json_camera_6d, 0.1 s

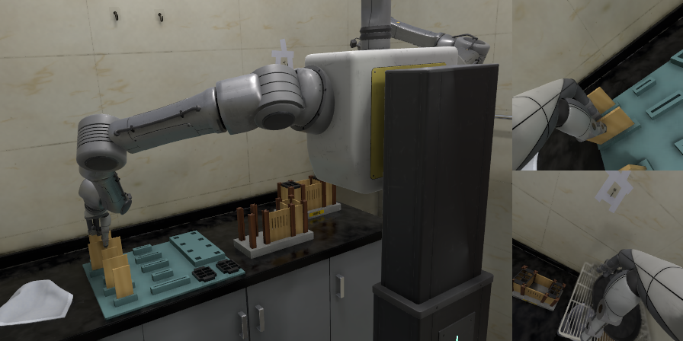R 376 -327 1636, 5 97 25, -39 -21 90, 104, tips 9 -10 133, 25 112 135, 7 113 135, -11 113 131. L -488 230 1346, 5 97 25, 51 19 -84, 0, tips 17 -43 135, 18 -59 136, 7 -47 80, -11 -43 71. Base. Camera 647, -5 -97 -25
{"right": {"position": [0.376, -0.327, 1.636], "rotation": [-0.921, 0.145, -0.362, -0.386, -0.214, 0.897], "gripper": 0.104, "thumb": [0.009, -0.010, 0.133], "index": [0.025, 0.112, 0.135], "middle": [0.007, 0.113, 0.135], "ring": [-0.011, 0.113, 0.131]}, "left": {"position": [-0.488, 0.230, 1.346], "rotation": [0.858, -0.173, 0.483, 0.510, 0.189, -0.839], "gripper": 0.000, "thumb": [0.017, -0.043, 0.135], "index": [0.018, -0.059, 0.136], "middle": [0.007, -0.047, 0.080], "ring": [-0.011, -0.043, 0.071]}, "base": [0.000, 0.000, 0.000]}

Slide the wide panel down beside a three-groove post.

{"right": {"position": [0.375, -0.327, 1.637], "rotation": [-0.921, 0.144, -0.362, -0.386, -0.214, 0.897], "gripper": 0.104, "thumb": [0.009, -0.010, 0.133], "index": [0.025, 0.112, 0.135], "middle": [0.007, 0.113, 0.135], "ring": [-0.011, 0.113, 0.131]}, "left": {"position": [-0.488, 0.230, 1.346], "rotation": [0.858, -0.174, 0.483, 0.510, 0.188, -0.839], "gripper": 0.000, "thumb": [0.020, -0.069, 0.123], "index": [0.023, -0.033, 0.123], "middle": [0.007, -0.047, 0.077], "ring": [-0.011, -0.043, 0.069]}, "base": [0.000, 0.000, 0.000]}
